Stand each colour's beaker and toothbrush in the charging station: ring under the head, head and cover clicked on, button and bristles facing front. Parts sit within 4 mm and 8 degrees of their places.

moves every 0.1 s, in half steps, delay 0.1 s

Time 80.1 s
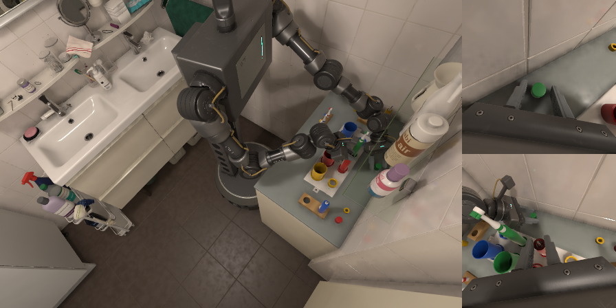C561 R592736362568573492488500401021e485728356 L630771361508576435401500487046e575698443

hold
R500500500
hold
R500500500500500500519 L500500500500500500469
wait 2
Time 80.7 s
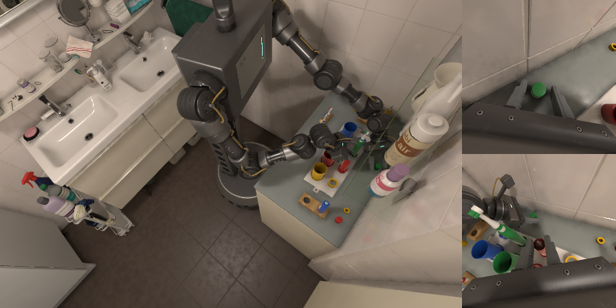C561 R593737362568573492488500401021e485728356 L630771361508576435401500487042e575698443

hold
hold
hold
R486496502 L500496500
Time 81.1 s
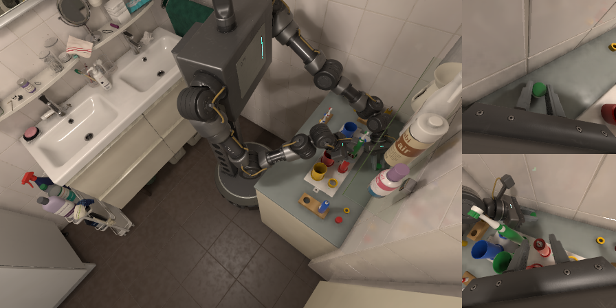C561 R593737362568573492488500401040e485728356 L630771361508576435401500487025e575698443

R464490503 L500490500
R436480501500506500500 L500484500
R410468495500516500500 L500480500500498500500
R418472494500518500500 L500484500500496500500
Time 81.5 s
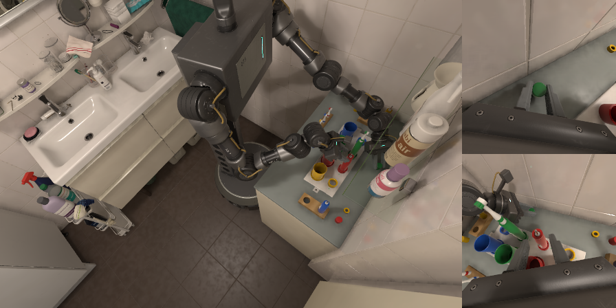C561 R584734363568573490486500401040e480729355 L631769362508576435401500487025e574699443

R452486493e485482425 L500492500
Re501486465
R500500502
Re512490482
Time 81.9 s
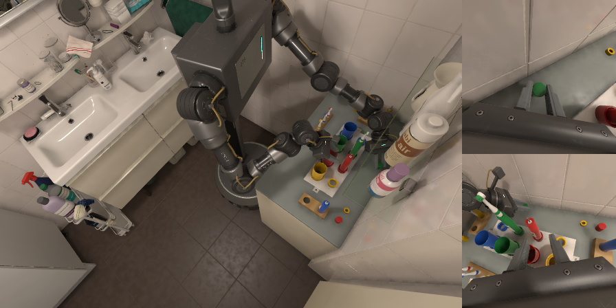C561 R576731361567573486479500402040e476726340 L631768361510576436401500485025e573701444

R496498501500502500508
R465484485500506500500e503472437 L500492498500496500500
R428466466500512500500e485456399 L502484498500492500500
R407456447500512502500e461458400 L504474499500490500500
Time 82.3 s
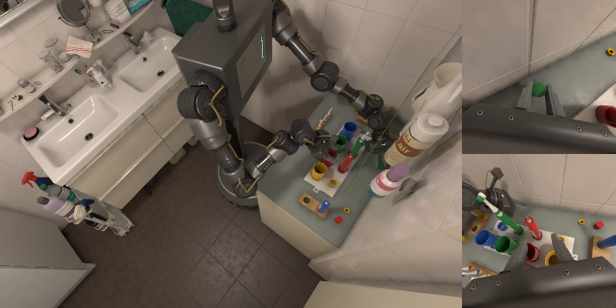C561 R572729360567573484477500403048e477724334 L631767362510576436401500484025e572701444

R408456438500508502500e442476434 L506468501500488500500
R425464440e437494469 L510462503500488500500
R443474444e443504486 L513460504500486500500
R462484447500498500500e455506496 L517456504500484500500
